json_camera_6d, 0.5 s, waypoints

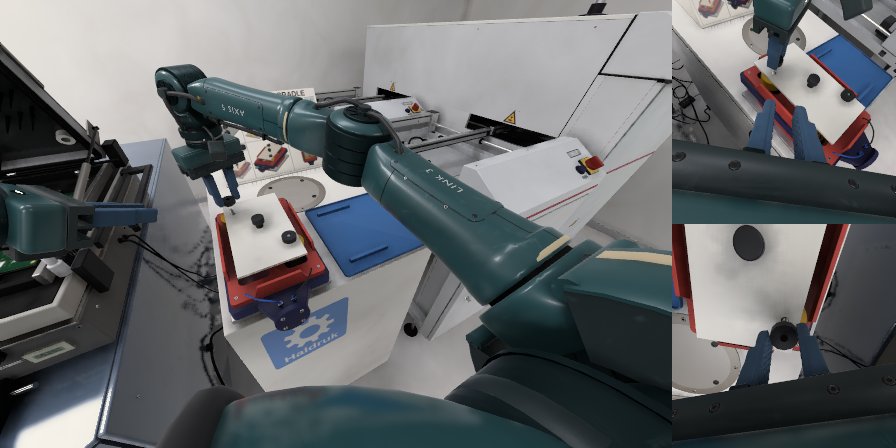R -242 -60 497, 1 76 65, -62 51 -59, 28. L -288 -16 329, 34 -8 94, 92 25 -31, 20. Base. Head -27 40. Camera 428, 0 -76 -65
{"right": {"position": [-0.242, -0.060, 0.497], "rotation": [0.781, 0.400, -0.479, -0.624, 0.509, -0.593], "gripper": 0.028}, "left": {"position": [-0.288, -0.016, 0.329], "rotation": [0.212, -0.965, -0.154, 0.917, 0.251, -0.310], "gripper": 0.020}, "base": [0.000, 0.000, 0.000], "head": [-0.467, 0.704]}

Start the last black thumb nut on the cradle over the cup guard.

{"right": {"position": [-0.242, -0.053, 0.502], "rotation": [0.781, 0.400, -0.480, -0.624, 0.509, -0.592], "gripper": 0.000}, "left": {"position": [-0.288, -0.016, 0.329], "rotation": [0.212, -0.965, -0.154, 0.917, 0.251, -0.310], "gripper": 0.020}, "base": [0.000, 0.000, 0.000], "head": [-0.467, 0.704]}
